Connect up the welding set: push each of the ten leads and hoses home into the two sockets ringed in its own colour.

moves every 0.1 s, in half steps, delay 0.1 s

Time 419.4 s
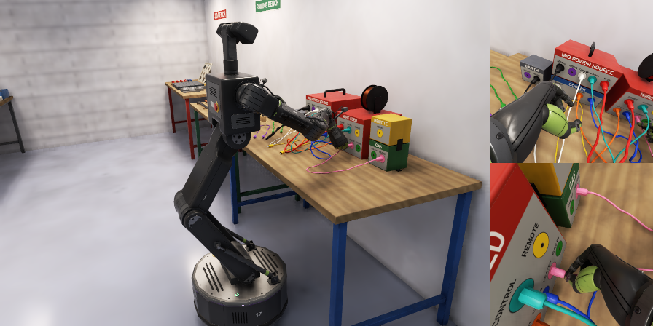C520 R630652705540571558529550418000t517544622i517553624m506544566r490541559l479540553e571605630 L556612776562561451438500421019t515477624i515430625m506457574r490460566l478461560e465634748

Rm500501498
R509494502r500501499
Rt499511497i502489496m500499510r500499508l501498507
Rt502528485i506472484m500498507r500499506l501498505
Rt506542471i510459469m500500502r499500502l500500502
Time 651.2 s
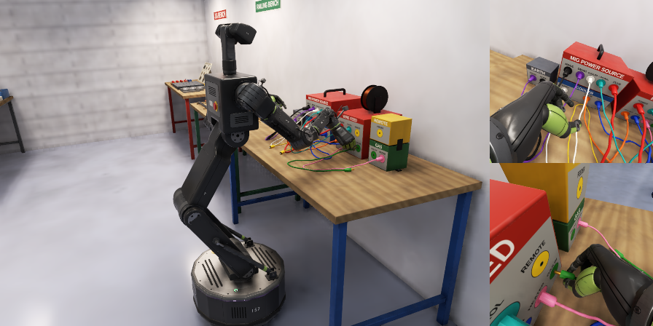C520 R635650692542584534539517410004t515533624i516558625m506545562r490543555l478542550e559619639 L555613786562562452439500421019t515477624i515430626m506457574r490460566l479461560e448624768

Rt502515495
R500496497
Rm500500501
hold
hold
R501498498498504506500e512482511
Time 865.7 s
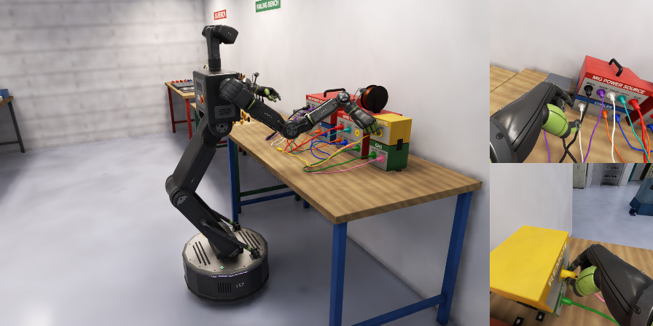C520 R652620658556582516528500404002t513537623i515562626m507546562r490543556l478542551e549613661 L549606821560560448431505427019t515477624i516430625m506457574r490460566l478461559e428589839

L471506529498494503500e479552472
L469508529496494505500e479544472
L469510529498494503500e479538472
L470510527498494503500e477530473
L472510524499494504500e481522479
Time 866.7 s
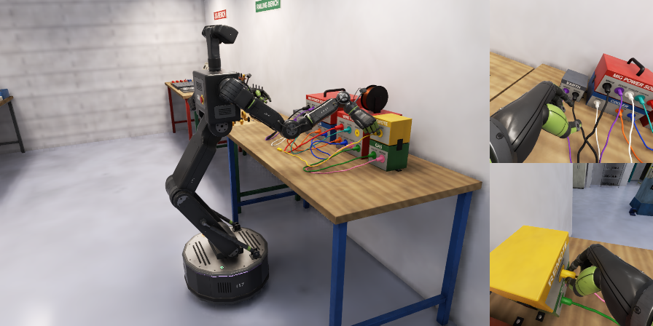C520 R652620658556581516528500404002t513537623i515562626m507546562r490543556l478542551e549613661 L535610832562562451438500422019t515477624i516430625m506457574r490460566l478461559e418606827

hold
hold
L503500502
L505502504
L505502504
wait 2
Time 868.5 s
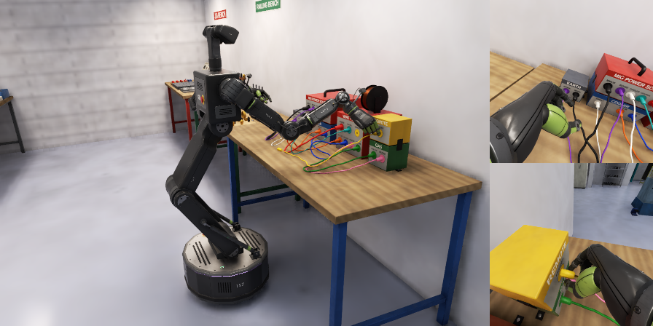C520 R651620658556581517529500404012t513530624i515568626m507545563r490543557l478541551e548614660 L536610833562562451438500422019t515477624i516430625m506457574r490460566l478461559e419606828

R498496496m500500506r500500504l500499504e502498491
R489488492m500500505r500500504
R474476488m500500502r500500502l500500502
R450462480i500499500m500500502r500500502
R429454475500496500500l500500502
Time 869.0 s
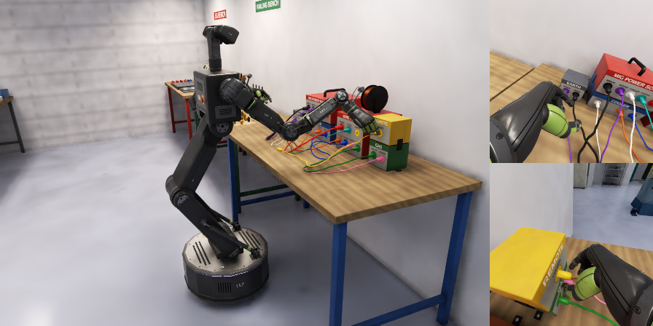C520 R649618657556581517529500404020t515523624i515571626m507544573r490541564l478540557e548615658 L536610833562562451438500422019t515477624i516430625m506457574r490460566l478461559e419606828

R427460491500478500500r500499501
R435474517500456500500r500499501
R454484536501440498500r500499501e468522459
R470490547503434500500
R472492554503432500500
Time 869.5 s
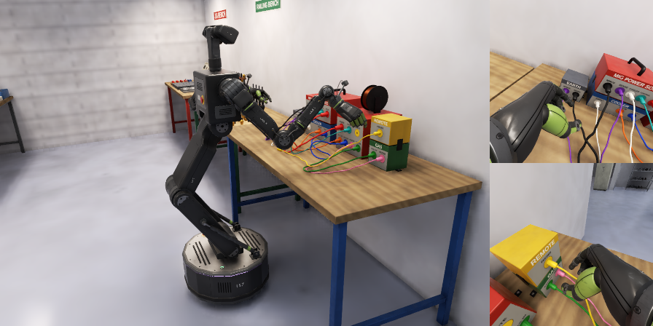C520 R632609660549581532555500416019t515523625i515571626m507544574r490540565l478540559e539623649 L536610833562562451438500422019t515477624i516430625m506457574r490460566l478461559e419606828

R469492559503434500500
R461492563501438498500
R450492568501442498500
R438494574503448500500
R429496577503452500500
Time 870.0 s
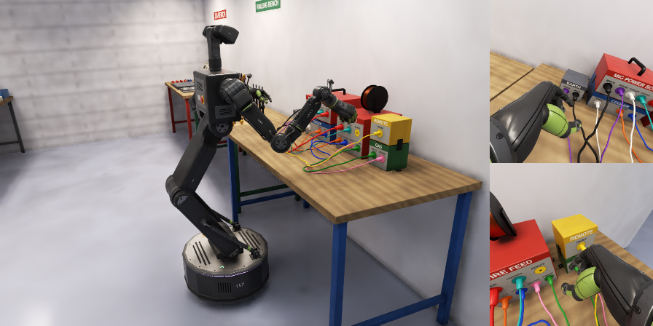C520 R621608677523581554592500461019t515523625i515571626m507544574r490540566l478540559e536624644 L536610833562562451438500422019t515477624i516430625m506457574r490460566l478461559e419606828

R423496577503456500500
R420496578502462501500
R417500578502466501500
R414504576500466500500
R412514572500468500500
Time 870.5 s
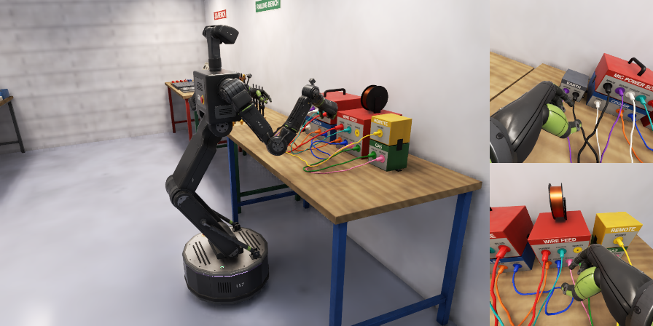C520 R599608699501580560600500499019t515523625i515571626m507544574r490540566l478540559e531629647 L536610833562562451438500422019t515477624i516430625m506457574r490460566l478461559e419606828

R412522569503470500500
R411536563502474501500
R413548557502476501500
R413562550502480501500
R416572543500484500500
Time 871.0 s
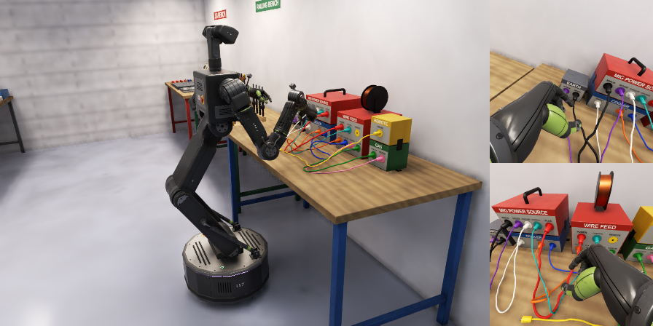C520 R575616718485580558597500526019t515523625i515571626m507544574r490540566l478540559e520636651 L536610833562562451438500422019t515477624i516430625m506457574r490460566l478461559e419606828

R418578537500488500500
R422582535502488501500
R428586534502490501500
R439588532500492500500
R459582525
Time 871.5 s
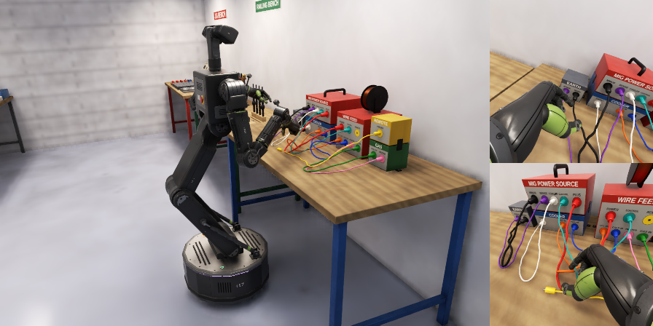C520 R553638729477580556593500537019t515523625i515571626m507544574r490540566l478540559e495643648 L536610833562562451438500422019t515477624i516430625m506457574r490460566l478461559e419606828

R481570516501498498500
R492550507
R498532503
R499514502
hold
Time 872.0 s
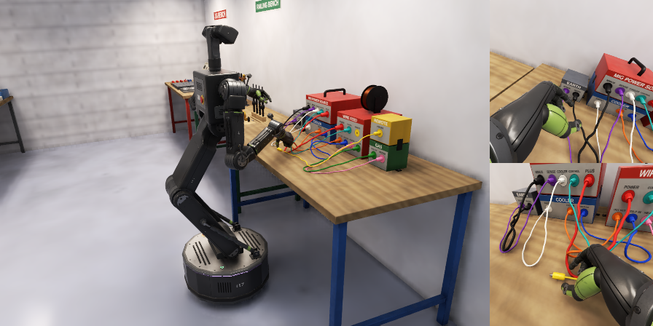C520 R547655733477580556592499539019t515523625i515571626m507544574r490540566l478540559e484643646 L536610833562562451438500422019t515477624i516430625m506457574r490460566l478461559e419606828

hold
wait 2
R502498497
R502496497
hold
R501498498
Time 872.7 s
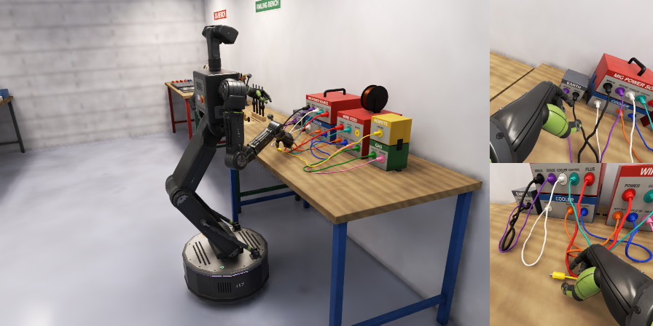C520 R547655733477580556592499539019t515523625i515571626m507544574r490540566l478540559e484643646 L536610833562562451438500422019t515477624i516430625m506457574r490460566l478461559e419606828

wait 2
Rt500501500i500498500
R500502503500496500500t501510498i501490498m500500499r500500499l501500500
R500504507500494500500t500504500i500496500m500500501r500500501
R501504508500494500500t501513497i501487497m500500499r500500499l501500499
R501504508500494500500t500499500i500501500m500500501r500500501l500499501
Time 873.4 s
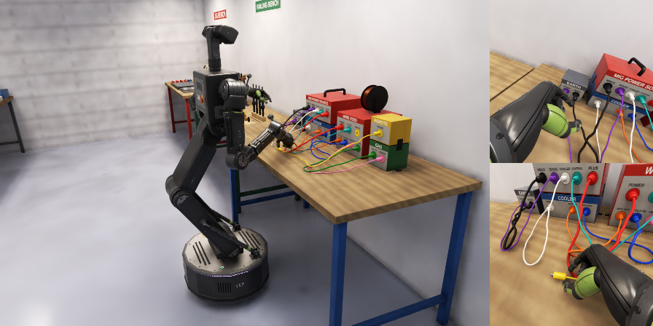C520 R547656734475580555591500542011t515529624i516565625m507544574r490540566l479540559e485643647 L536610833562562451438500422019t515477624i516430625m506457574r490460566l478461559e419606828

R498504509500494500500t500497501i500504501
R498504509500494500500i499507502l500500501
R500504510500494500500
R501504508500494500500
R500506507500494500500t500499500
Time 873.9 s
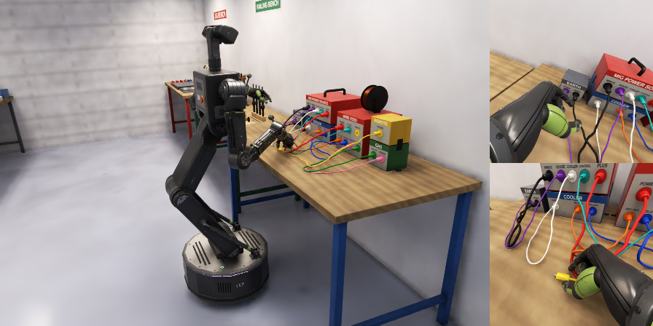C520 R547657737472580553588500547013t515527625i515566626m507544574r490540566l479539560e488643648 L536610833562562451438500422019t515477624i516430625m506457574r490460566l478461559e419606828

R500506507500494500500
R500506507
R500506507499496502500
R499508504
R500510503502498501500
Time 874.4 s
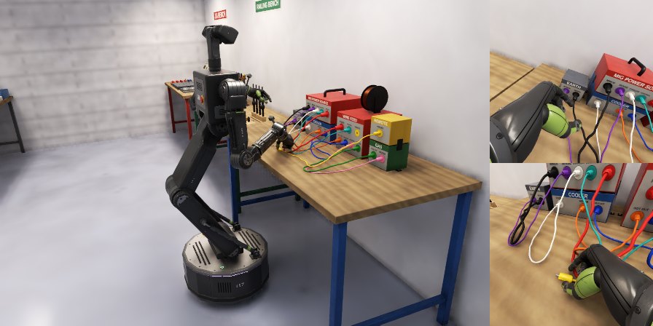C520 R546659739469580551586500551014t515527624i515566626m507544574r490540566l479539560e491644649 L536610833562562451438500422019t515477624i516430625m506457574r490460566l478461559e419606828

R499512502502498501500
R499510502
R500510500
R498512499i500500499m499500500
R498512499
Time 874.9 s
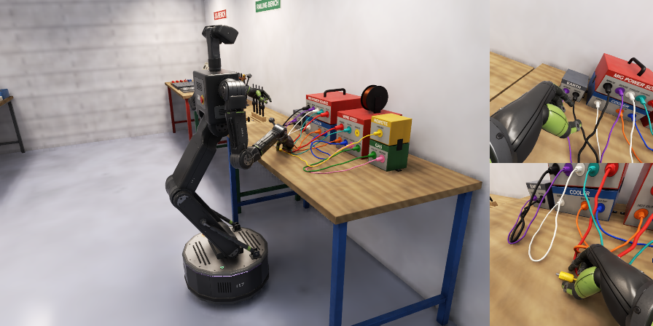C520 R546662740469580551586500551014t515527624i515566626m507544574r490540566l479539560e491644649 L536610833562562451438500422019t515477624i516430625m506457574r490460566l478461559e419606828

R501494498500500500500
Ri499501500m500499500
Rl500499500
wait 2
Ri500501501
R500500500498500499500i500502501l500501499
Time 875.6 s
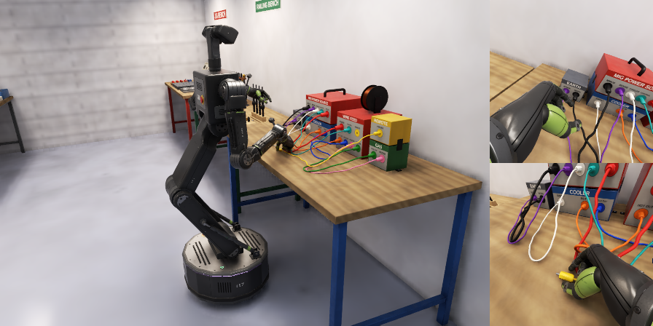C520 R546662740469580551586500551013t515527624i515566625m506543575r490540566l479538560e490644649 L536610833562562451438500422019t515477624i516430625m506457574r490460566l478461559e419606828

R500504500495500496500
R500506500492498497500
R498506499491498496500l501500500e511500498
R498508499491500496500l501500501e515498493
R498510499489500494500i499500500e515498493
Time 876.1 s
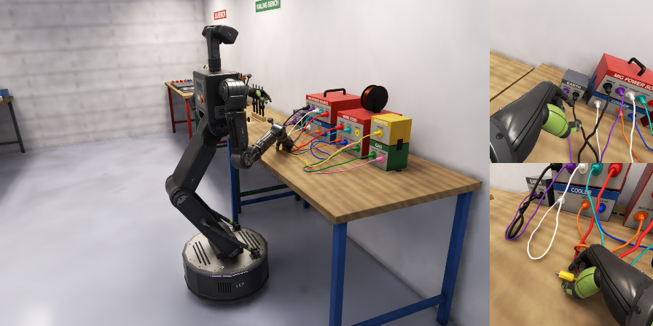C520 R546663740472584547586500552014t516527624i516567626m506543574r490540566l479539559e491644649 L536610833562562451438500422019t515477624i516430625m506457574r490460566l478461559e419606828

R501498498502500501500t499500500e498500503
R500500497505500504500
R501500498
hold
Ri499500499
hold
R500500497497500500500t500505500i500495500
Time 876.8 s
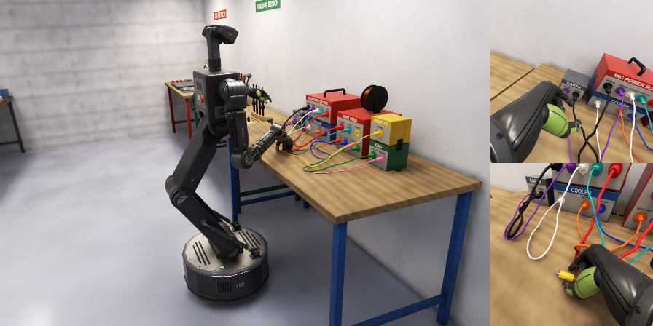C520 R546663740473584547586500551014t515527624i515567625m506543574r490540567l479539559e492644649 L536610833562562451438500422019t515477624i516430625m506457574r490460566l478461559e419606828

Ri500496500
Rt500505500i501496500
Rt500505500i501495500m500501500
hold
Rt500505500i500497500
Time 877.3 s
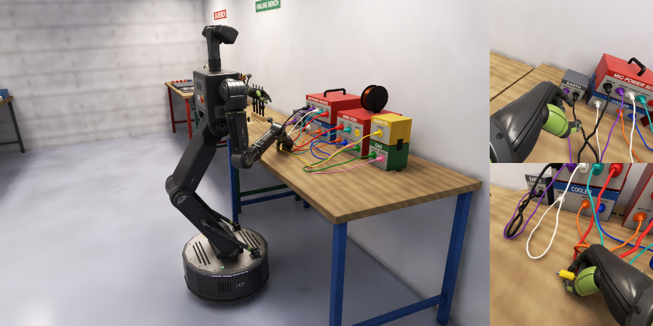C520 R546663740473585546586500551006t516532625i516562626m506543574r490540567l479539559e492644649 L536610833562562451438500422019t515477624i516430625m506457574r490460566l478461559e419606828

Rt500510497i501490497m500500499r500500499
Rt502524491i504476491m500500497r500500497l500500498
Rt504536483i507465483
Rt503528488i504472488m500500497r500500497l500500497
Rt502523491i502478491m500500497r500500497l501500497
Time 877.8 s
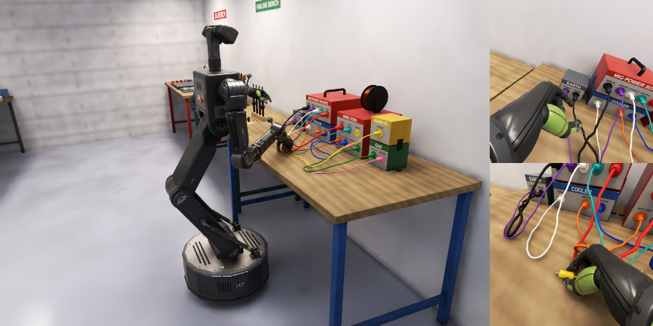C520 R546663740473585545586500551002t516535625i517560626m506544572r490540564l479539558e492644649 L536610833562562451438500422019t515477624i516430625m506457574r490460566l478461559e419606828

Rt502527489i504474489m500500497r500500497
Rt501519493i499481492m500500497r500500497l501501498
Rt503521492i493481492m500500497r500500497l500500498
R501502498t505525490i500475489m500500497l500500498
Rt505529487i504470486m500500497r500501497l500500498
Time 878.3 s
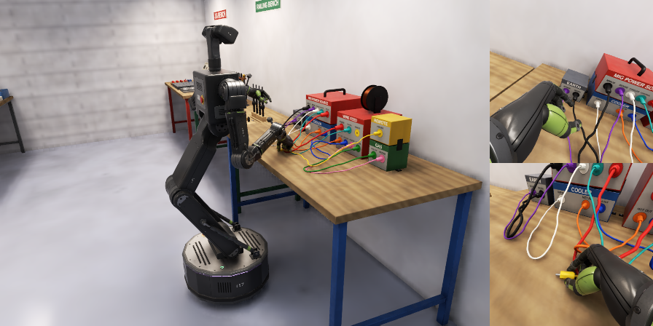C520 R546662740473585546586500551002t513535624i516561626m506544567r491540560l479540554e492644649 L536610833562562451438500422019t515477624i516430625m506457574r490460566l478461559e419606828

Rt506533485i506467483m500500497
R501492498t507536482i507464480l500501499
R501478498m500501498r499501499l500501499
R506450495502502501500t507533485i506468484
R516422485500506500500t505525490i504475489m500501498r499501499l500501499
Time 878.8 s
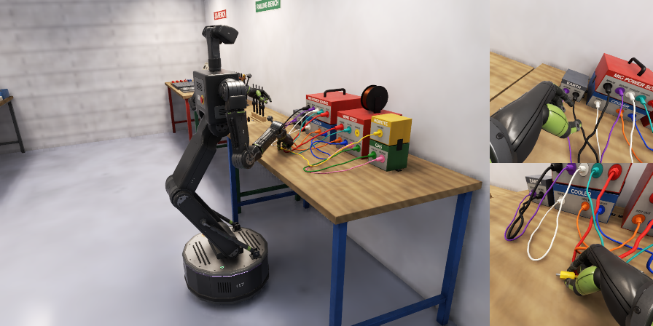C520 R546659740472585545586501551002t512535624i516560626m506545563r490541557l479541552e492644649 L536610833562562451438500422019t515477624i516430625m506457574r490460566l478461559e419606828

R532408474500514500500m500500499r500501499
R549406461500522500500t505522492i503478491l500501499
R560408452500526500500t506526490i503475489r500502499
R564412448500528500500t506529488i505471487m500500501
R564416448500530500500t506533485i506469484
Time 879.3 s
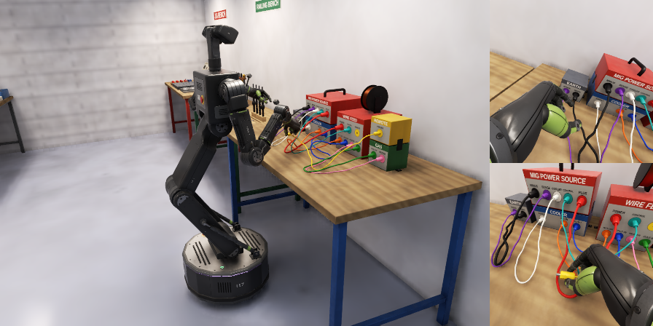C520 R558635731481585550594500535003t512535624i515560626m506545562r490543556l478542550e503643653 L536610833562562451438500422019t515477624i516430625m506457574r490460566l478461559e419606828

R565418446499532502500t507536483i507466482
R568422446497534500500t508537482i507464481
R570428442498534499500t509534484i506468483
R571440441500538500500t509532486i505470485
R574450437500542500500t508525491i504477491m500501499
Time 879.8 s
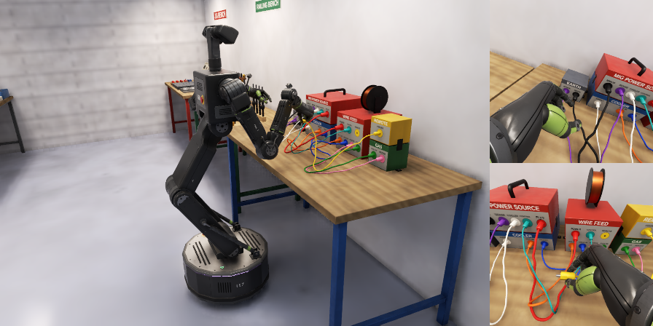C520 R578615717497585553600500504002t511535624i516559626m506545563r490543555l478542550e521636658 L536610833562562451438500422019t515477624i516430625m506457574r490460566l478461559e419606828

R575464436497544500500t507521493i503481493
R576478434497548500500t507519494i502482494
R576490434498550499500t506521492i503480492
R574498437498552499500t505525490i504476490m500499501
R568508441497554500500t505528488i505473487
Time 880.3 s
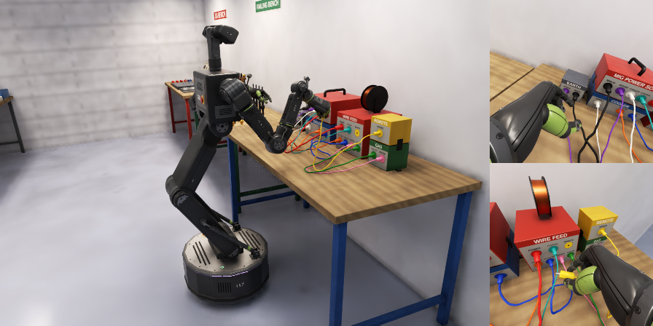C520 R600608700520585548592501461004t514534625i517560626m506546562r490543555l478542550e532630659 L536610833562562451438500422019t515477624i516430625m506457574r490460566l478461559e419606828

R561520448497558500500t505531486i505470485
R541536461497562500500t506535484i506467483
R519554477497564500500t506538481i507465481
R510568493497562500500
R511574506497560500500e485510544
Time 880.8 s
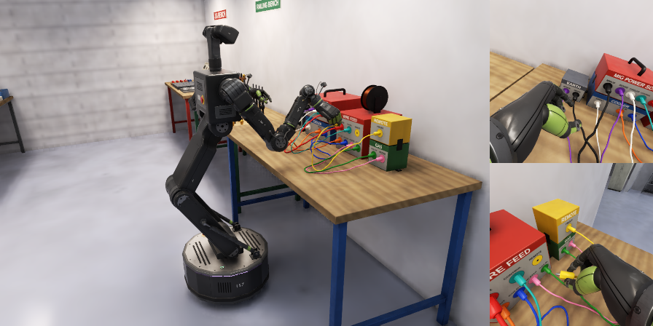C520 R613618689541586529557501418002t512535625i516559626m506545562r490543555l478542550e534629663 L536610833562562451438500422019t515477624i516430625m506457574r490460566l478461559e419606828

R525564513498542499500t508534484i506468483
R544546518498520499500t507526490i504475489m500501499
R547526514t507521493i503481493
R533510509t507525490i504477490
R518500503t506529488i504474488m500500501
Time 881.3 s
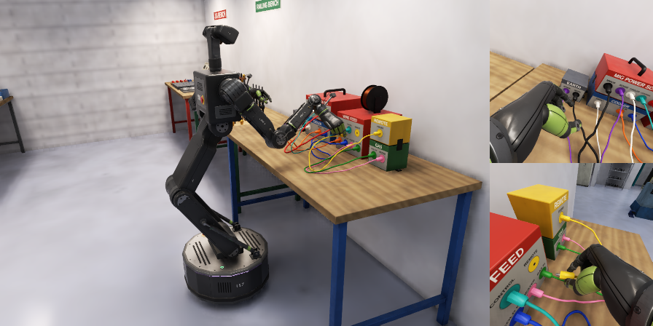C520 R623631692547587517534500406004t513534625i517560626m506546562r490543555l478542550e534628673 L536610833562562451438500422019t515477624i516430625m506457574r490460566l478461559e419606828

Rt504520493i502481493
R500496500i502482493
R498498499i502482493
hold
hold
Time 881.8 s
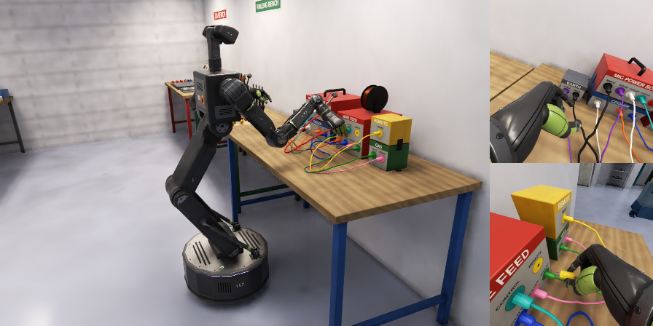C520 R624631693547587517534500406004t513534625i515560626m506546562r490543555l478542550e535627674 L536610833562562451438500422019t515477624i516430625m506457574r490460566l478461559e419606828

hold
hold
R497498498
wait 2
R500498497
R506498499
R512498501501504498500
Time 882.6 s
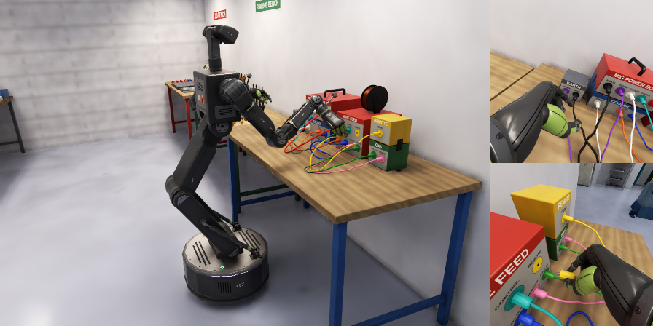C520 R624631693547587517534500406004t513534625i515560626m506546563r490543555l478542550e535627674 L536610833562562451438500422019t515477624i516430625m506457574r490460566l478461559e419606828

R522498507502508497500
R532496511501508496500
R533494512501508496500
R528496509501508496500t502519493
R521498505
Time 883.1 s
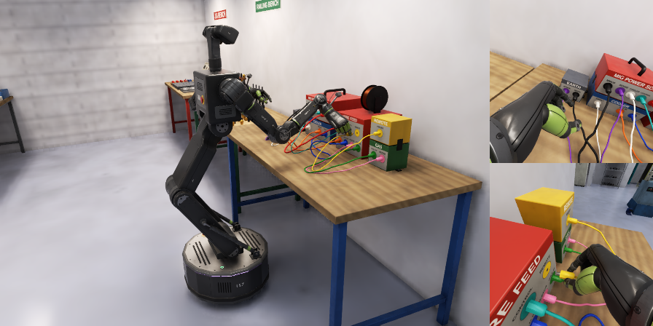C520 R631630695550585515528500404004t513534625i515560626m506546563r490543555l478542550e539623678 L536610833562562451438500422019t515477624i516430625m506457574r490460566l478461559e419606828

R512498501501502498500
R504498498
hold
hold
R501496498500504500500
R503496500500508500500
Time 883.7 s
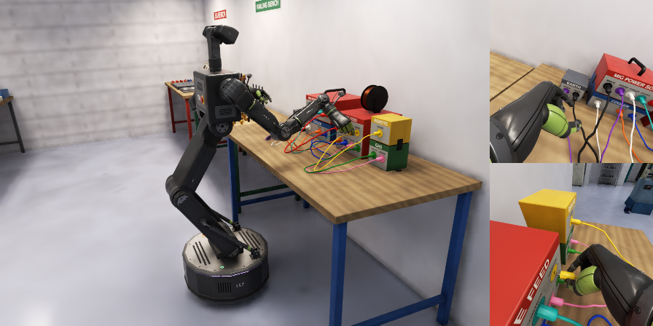C520 R634630696552584514526500403004t512534625i515560626m506546563r490543555l478542550e541621680 L536610833562562451438500422019t515477624i516430625m506457574r490460566l478461559e419606828

R504496501
R504498501500502500500
R503498500
R503498500
hold
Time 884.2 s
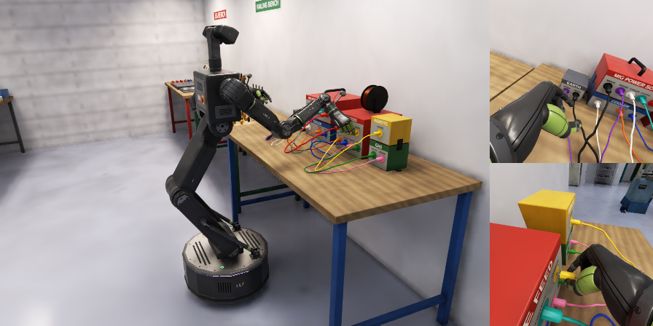C520 R636630697552584512522500402004t512534625i515560626m506546563r490543555l478542550e542619681 L536610833562562451438500422019t515477624i516430625m506457574r490460566l478461559e419606828

hold
Rt504519494
hold
Rt505525491i504476490
R502498501t505528489i505473488
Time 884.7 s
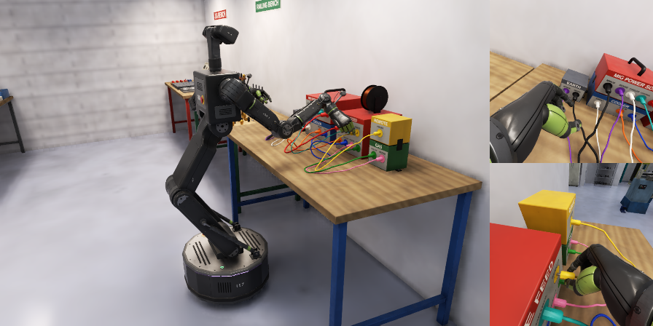C520 R636630697552584512522500402004t512534625i515560626m506546563r490543555l478542550e542618682 L536610833562562451438500422019t515477624i516430625m506457574r490460566l478461559e419606828

R505500504t506531486i504469485
R508500509t507532485i503466482
R507498510t509535482i506463479
R509498512
R510498510i508463480
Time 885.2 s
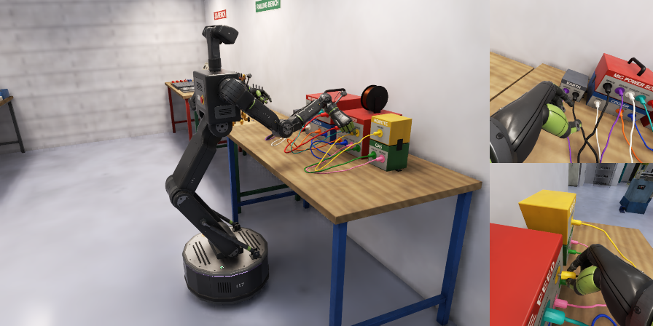C520 R637630697552585511521500402002t509537624i515561626m506546563r490543555l478542550e543617682 L536610833562562451438500422019t515477624i516430625m506457574r490460566l478461559e419606828

R510498510t511534483
hold
R505500506
hold
hold
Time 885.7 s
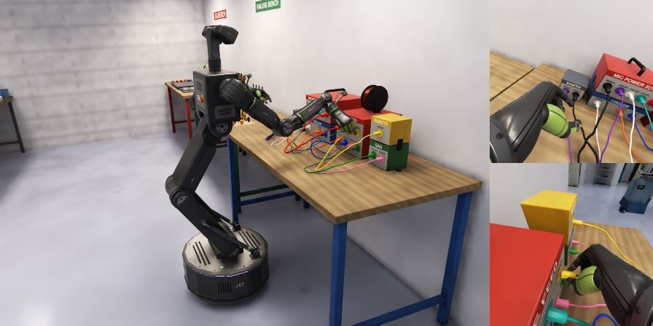C520 R637630698552585511521500402001t510538624i515562626m506546563r490543555l478542550e543616683 L536610833562562451438500422019t515477624i516430625m506457574r490460566l478461559e419606828

R501502506
R498502506
R500502507
R504500508
R508498509
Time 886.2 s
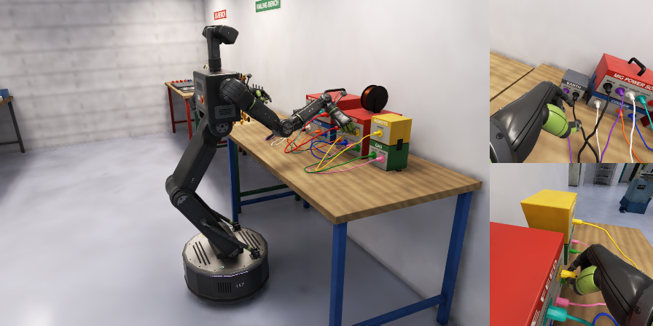C520 R637630698552585511521500402002t512537624i515562626m506546563r490543555l478542550e543617683 L536610833562562451438500422019t515477624i516430625m506457574r490460566l478461559e419606828

R513498512
R515500513
R515500513t510533484
R515500513t509534483
hold
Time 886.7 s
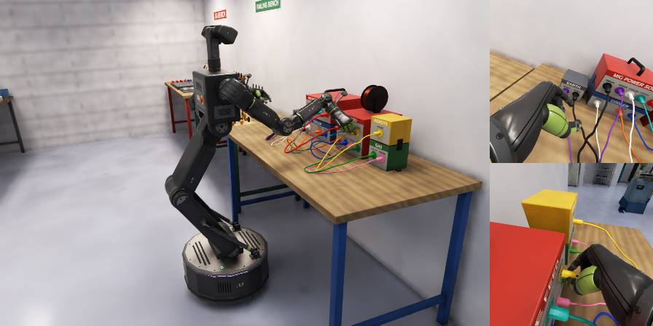C520 R637630698552585511521500402001t510538623i515563626m506546563r490543555l478542550e544615684 L535610832562562451438500422019t515477624i516430625m506457574r490460566l478461559e419606828

hold
hold
R513498512
R515498513
R518498516
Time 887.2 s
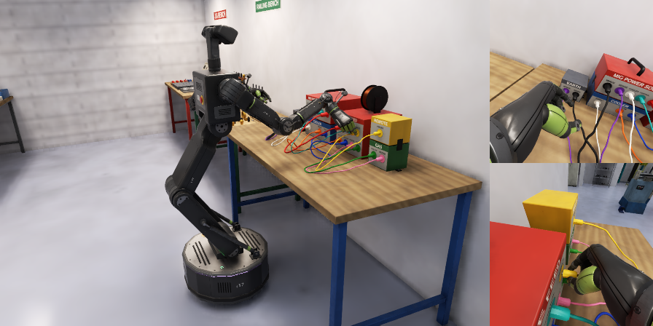C520 R638630699552585511521500402000t509540623i515564626m506546563r490543555l478542550e544615684 L535610832562562451438500422019t515477624i516430625m506457574r490460566l478461559e419606828

R520500517
hold
hold
hold
R508498509
R505498504
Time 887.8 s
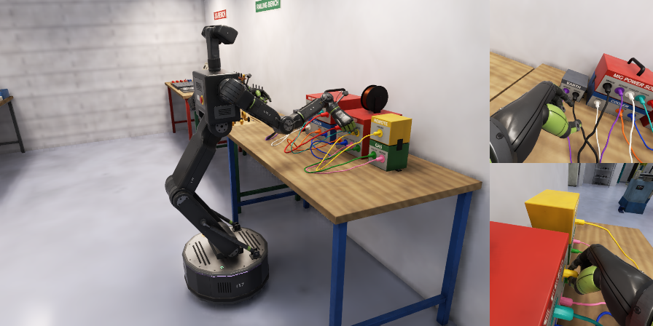C520 R639630699552585510520500402000t508541623i515565627m506546563r490543555l478542550e545614685 L535610832562562451438500422019t515477624i516430625m506457574r490460566l478461559e419606828

R500498500
R498498499t508524489i506468487
R498498499t502509497i502488497
Rt499499500i500501500
Rt499497500i499503500
